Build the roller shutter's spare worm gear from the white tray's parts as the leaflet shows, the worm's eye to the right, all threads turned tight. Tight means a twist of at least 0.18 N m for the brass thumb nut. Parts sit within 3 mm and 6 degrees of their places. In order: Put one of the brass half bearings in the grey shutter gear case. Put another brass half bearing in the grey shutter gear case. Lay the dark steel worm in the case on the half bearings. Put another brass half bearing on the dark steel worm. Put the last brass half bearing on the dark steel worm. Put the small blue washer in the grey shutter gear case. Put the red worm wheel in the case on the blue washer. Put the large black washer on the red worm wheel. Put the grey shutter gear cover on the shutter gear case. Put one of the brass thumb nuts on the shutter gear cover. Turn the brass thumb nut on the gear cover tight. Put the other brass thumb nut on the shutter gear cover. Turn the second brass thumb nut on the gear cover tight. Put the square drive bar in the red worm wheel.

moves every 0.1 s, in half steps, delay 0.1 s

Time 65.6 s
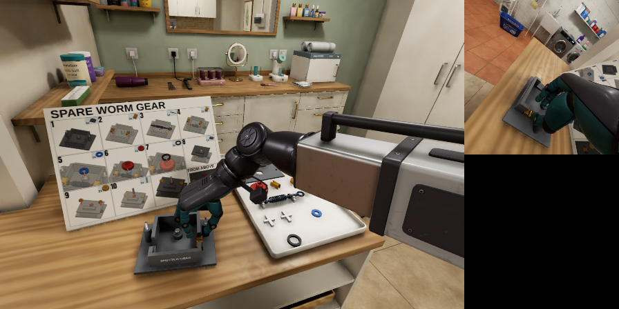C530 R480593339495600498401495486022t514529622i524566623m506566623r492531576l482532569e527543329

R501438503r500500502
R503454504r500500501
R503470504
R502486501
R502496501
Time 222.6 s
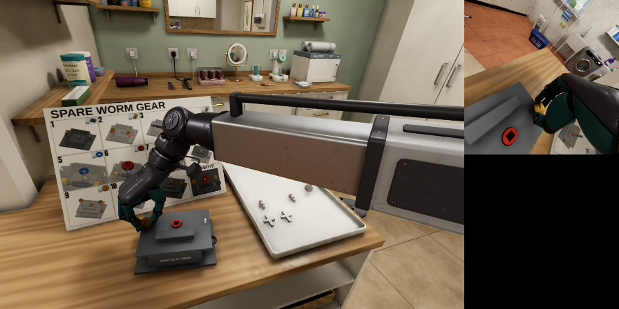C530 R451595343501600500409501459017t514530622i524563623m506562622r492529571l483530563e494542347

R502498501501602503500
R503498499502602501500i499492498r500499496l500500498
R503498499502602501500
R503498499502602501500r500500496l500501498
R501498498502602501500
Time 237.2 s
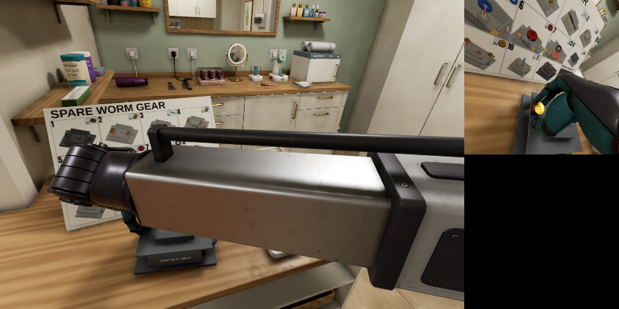C530 R451595344501600499512501599034t514522621i524570623m506571623r492529569l483531559e472542309

R502500501501390503500i500502500r500501503l499501507
R503500499499390502500t500501500r499501503l500501505
R504498502499392502500r499501503l500502504
R504498505498396504500r499501503
R504498505498396504500r500501503l500501502
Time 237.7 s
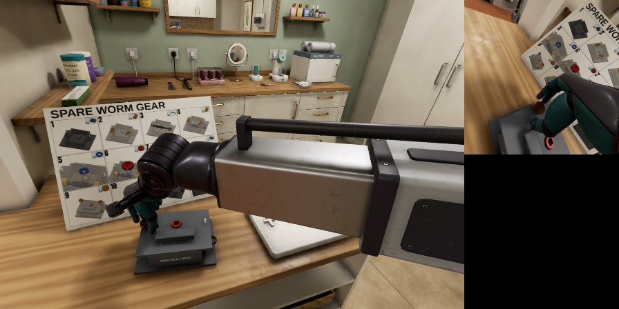C530 R451595343502600500422501562037t515521622i524573623m506574623r491531575l482531568e496542317

R503498504498396504500l500501502
R501498503496396503500
R501498503496392503500
R501498503497390501500
R501500503497390501500l501500501
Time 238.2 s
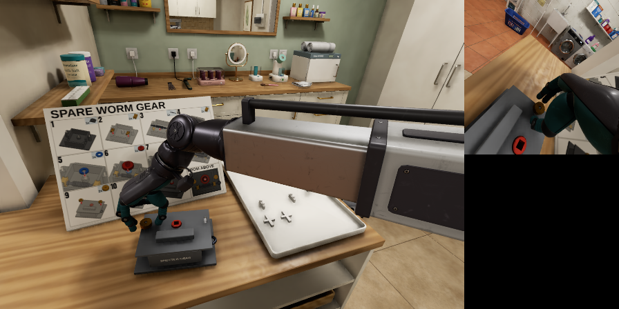C530 R451595343500600501405501469037t515521622i524573623m506574623r491532578l481532570e498542339

R501500503496390500500t500502500i500498500m500498499
R503498504496390498500t500503500i500499500m500497499r500500499l501500500
R501498503496390498500t500500501i500501500m500498500r500500499
R502498501496390498500t500502500i500498500m500496500
R502498501496410498500t500504500i500496500m500496500l500500501
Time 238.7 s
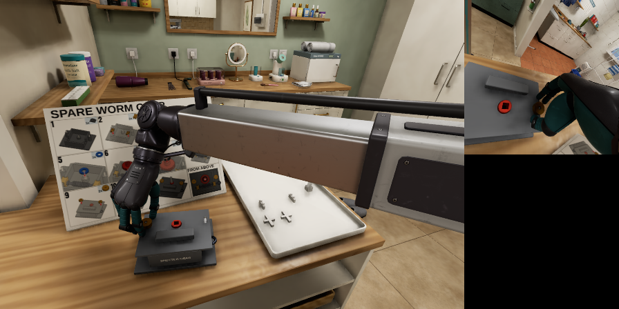C530 R451595343499600501478501402034t515523622i524573623m506572623r492532578l482532570e478542356

R501498503497454496500t500505500i500496500m500495500
R501498503499488497500t500504500i500496500m500496500
Rt500504500i500496500m500496500
Rt500504500m500496500
R502498501500502500500t500499500i500496500m500496500
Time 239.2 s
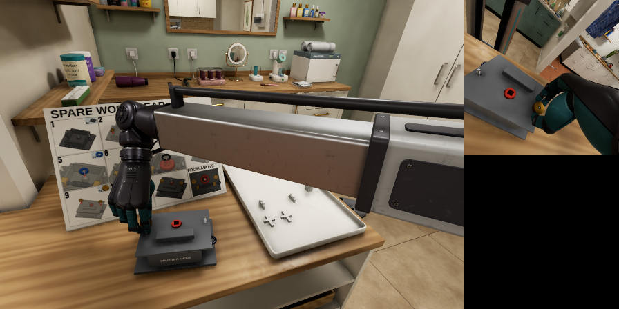C530 R451595343500600500508500400023t515527622i524567623m506565623r492532578l482532571e467543358

R504498502500508500500i500496500m500496500
R504498502500516500500i500496500m500501500
R502500501500536500500i500496500m500501500
R501500503500568500500i500495499
R501498503499592502500t500505499i499499500m500497499l501500500
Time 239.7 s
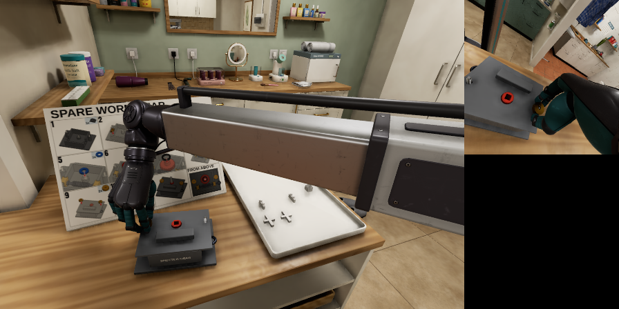C530 R451595343500600500487500401022t515526622i524562623m507564623r492532578l482532571e470543358

R503498504499602502500t501509497i499497499m500495498r500499497l501500498
R503498504499604502500t501514496i498494498m499492497r500499496l502499496
R503498504501602503500r500499496
R504498502502602501500t501511497r500499496l502499496
R504498502502602501500i498492499r500499496l502499496
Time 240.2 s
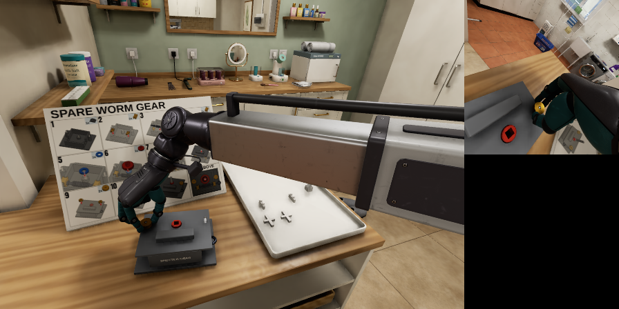C530 R451595343501600499417500444018t515530621i524562622m506563622r492531575l483531567e492542348

R503498504502602501500r500499496
R504496502502602501500r500499496l501499496
R504498502504602502500
R504498502504602502500r500499496l501500497
R504496502502602501500r500499496
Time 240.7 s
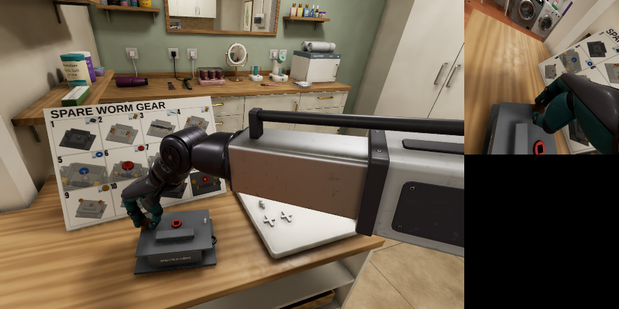C530 R451595343500600499411501545017t515530621i524562623m506563622r492529570l484530561e500542326

R504498502503602499500
R504498502503602499500r500500496l500501499
R504496502503602499500
R504498502502602496500
R504498502502604496500t500510497r500500497l500501499
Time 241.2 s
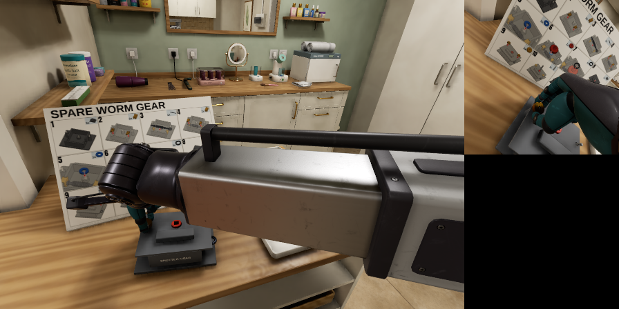C530 R451595344499600499485501599017t515530621i524562623m506562622r492529566l483530558e486542310

R502498501501604498500
R504498502499602497500
R504498502499602497500
R502498501499602497500
R502498501499582497500m501495498r499500498
